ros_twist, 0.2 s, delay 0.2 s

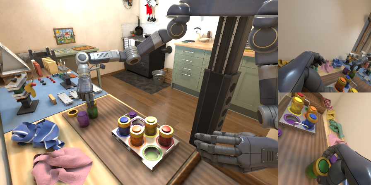R 577 -318 107, 1 1 -100, 35 94 2, 50, tips 13 14 124, 24 78 125, 7 79 125, -10 43 56, -22 42 51. L 435 251 238, 6 -92 -38, -95 6 -31, 76, tips 15 -1 124, 21 -92 125, 4 -93 125, -12 -92 121, -27 -94 107. Base. Camera 756 375 524, -52 -72 -47, -81 59 0

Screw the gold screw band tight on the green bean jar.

right_twist: {linear: {x: 0.001, y: -0.002, z: 0.000}, angular: {x: -0.01, y: 0.00, z: -1.78}}
right_gripper: {position: 0.035}
right_thumb: {thumb_x: 0.000, thumb_y: 0.000, thumb_z: 0.000}
right_index: {index_x: 0.000, index_y: 0.000, index_z: 0.000}
right_middle: {middle_x: 0.000, middle_y: 0.000, middle_z: 0.000}
right_ring: {ring_x: 0.000, ring_y: 0.000, ring_z: 0.000}
right_little: {little_x: 0.000, little_y: 0.000, little_z: 0.000}
left_twist: {linear: {x: 0.000, y: 0.000, z: 0.000}, angular: {x: 0.00, y: 0.00, z: 0.00}}
left_gripper: {position: 0.076}
left_thumb: {thumb_x: 0.000, thumb_y: 0.000, thumb_z: 0.000}
left_index: {index_x: 0.000, index_y: 0.000, index_z: 0.000}
left_middle: {middle_x: 0.000, middle_y: 0.000, middle_z: 0.000}
left_ring: {ring_x: 0.000, ring_y: 0.000, ring_z: 0.000}
left_little: {little_x: 0.000, little_y: 0.000, little_z: 0.000}
cmd_vel: {linear: {x: 0.000, y: 0.000}, angular: {z: 0.00}}
